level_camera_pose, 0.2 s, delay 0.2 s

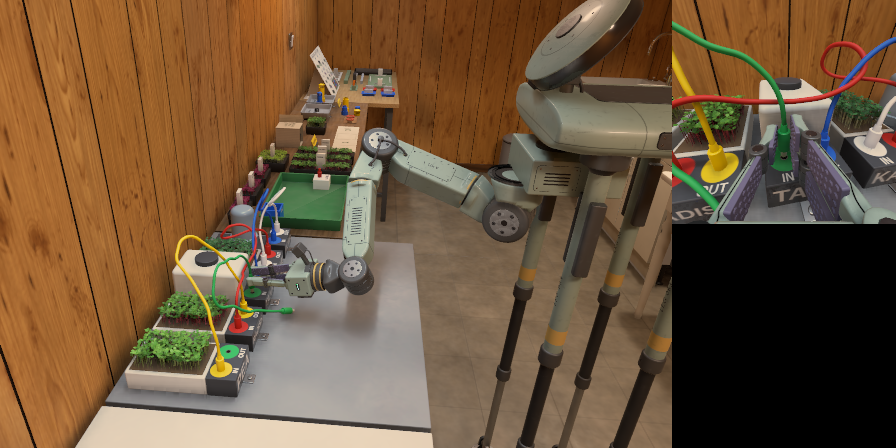R -176 663 1020, -95 21 25, 26 0 97, 14. Base. Camera 751, 1 45 89, 100 -2 0
R456666505405521525526500597014 B500500500

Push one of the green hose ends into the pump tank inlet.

R456668505405521525526500597000
